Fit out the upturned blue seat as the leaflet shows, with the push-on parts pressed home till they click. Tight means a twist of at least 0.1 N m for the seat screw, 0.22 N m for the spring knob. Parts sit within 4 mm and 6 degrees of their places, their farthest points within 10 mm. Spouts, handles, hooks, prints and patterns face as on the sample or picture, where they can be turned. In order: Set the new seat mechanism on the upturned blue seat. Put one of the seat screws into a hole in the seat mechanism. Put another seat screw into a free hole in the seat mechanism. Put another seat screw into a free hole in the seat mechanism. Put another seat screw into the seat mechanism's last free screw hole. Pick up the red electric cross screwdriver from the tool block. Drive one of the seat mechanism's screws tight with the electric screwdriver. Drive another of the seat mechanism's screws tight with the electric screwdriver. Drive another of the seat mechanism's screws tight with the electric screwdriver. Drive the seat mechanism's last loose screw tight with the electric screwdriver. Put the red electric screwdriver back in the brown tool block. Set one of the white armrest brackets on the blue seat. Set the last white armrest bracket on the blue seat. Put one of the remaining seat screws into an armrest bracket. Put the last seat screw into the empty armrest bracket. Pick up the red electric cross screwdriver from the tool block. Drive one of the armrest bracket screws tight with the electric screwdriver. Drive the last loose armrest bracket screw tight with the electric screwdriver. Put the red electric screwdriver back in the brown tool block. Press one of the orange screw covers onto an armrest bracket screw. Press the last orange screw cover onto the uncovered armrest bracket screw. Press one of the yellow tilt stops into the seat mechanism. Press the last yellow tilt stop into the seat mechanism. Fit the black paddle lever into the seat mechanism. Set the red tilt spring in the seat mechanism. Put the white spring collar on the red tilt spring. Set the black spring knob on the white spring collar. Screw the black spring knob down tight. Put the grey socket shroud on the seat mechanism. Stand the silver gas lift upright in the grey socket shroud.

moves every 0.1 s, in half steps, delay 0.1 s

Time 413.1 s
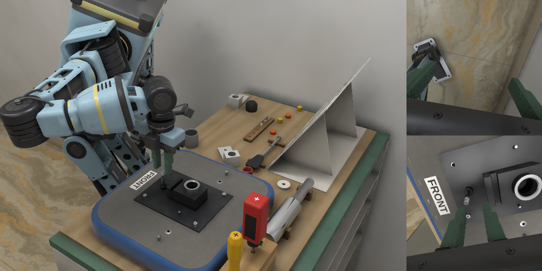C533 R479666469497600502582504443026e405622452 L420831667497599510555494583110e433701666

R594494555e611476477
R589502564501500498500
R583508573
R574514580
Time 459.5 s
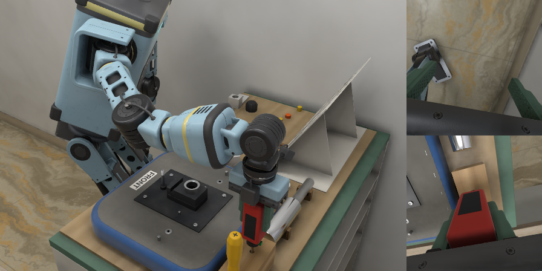C533 R528662412499600500583501444042e464622452 L424831664497599510555494583110e437700663

hold
hold
hold
R500496500
R500480500
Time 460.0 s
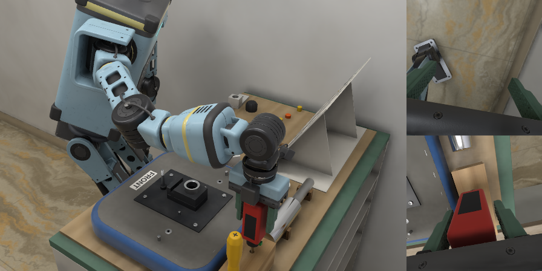C533 R528662412500600500583500444059e464622452 L424831664497599510555494583110e437700663

R500460500
R500434500
R499414502
R498412506
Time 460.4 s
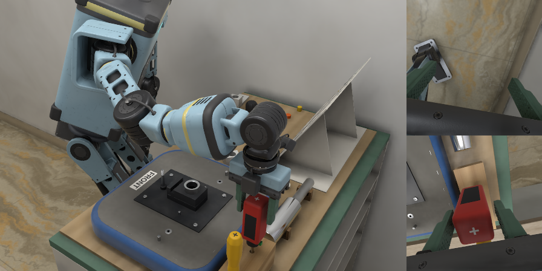C533 R528651412500600500583500444059e467617453 L424831664497599510555494583110e437700663

R499420510500502500500
R500430521500506500500e499456502
R500450548500510500500e470464489
R495474572500514500491e450486479
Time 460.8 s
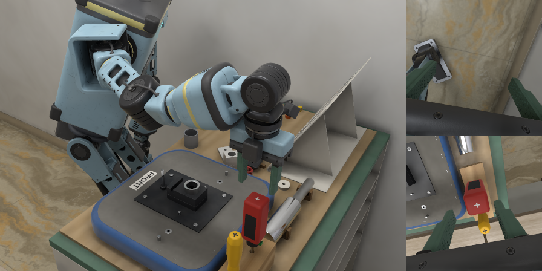C533 R528635414500600500582500443059e468610454 L424831664497599510555494583110e437700663

R493510586500518500500e446510478
R495538593502520501500e449524481
R496550597502520501500
R497554595502520499500
